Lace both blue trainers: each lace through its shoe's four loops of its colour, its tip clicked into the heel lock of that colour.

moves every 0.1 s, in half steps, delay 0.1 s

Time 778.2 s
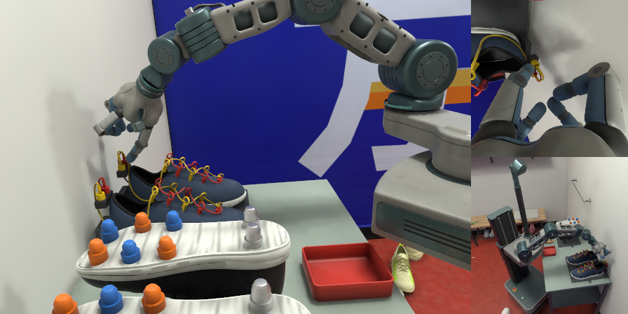C520 R428557454439572533441431542045t500443668i521500624m500507627r479500625e535491433

Rt500475494m500493496
Rt500477493m500493496
Rt500481492m500493495
Rt500489495m500494500
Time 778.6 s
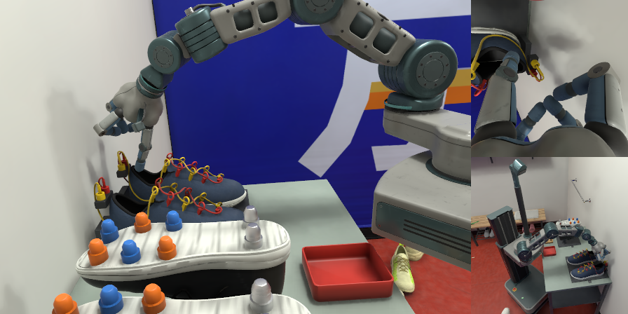C520 R428557454439572533441431542069t500412661i521500624m500499623r479500625e535491433

Rt500486493m500494495
Rt500481489m500494494
Rt500484490m500494492
Rt500489492m500494493
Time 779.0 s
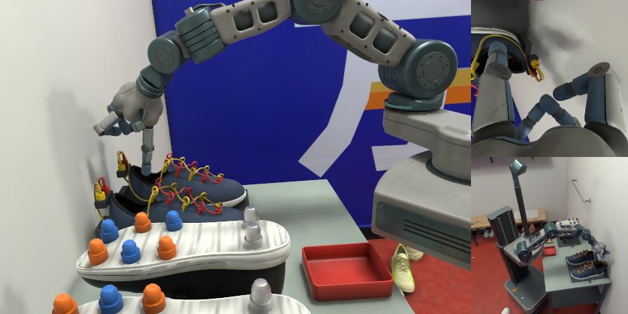C520 R428557454439572533441431542082t500391650i521500624m500492617r479500625e535491433

Rt500489491m500494494
Rt500488489m500494494
Rt500490491m500495494
Rt500495495m500495493
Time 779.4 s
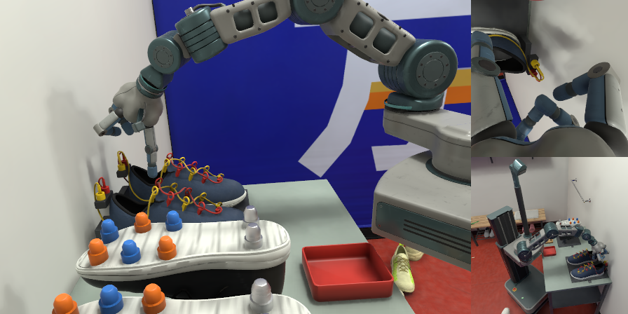C520 R428557454439572533441431542089t500377639i521500624m500485610r479500625e535491433

Rm500495493
Rm500495493
Rm500495494
Rm500497495
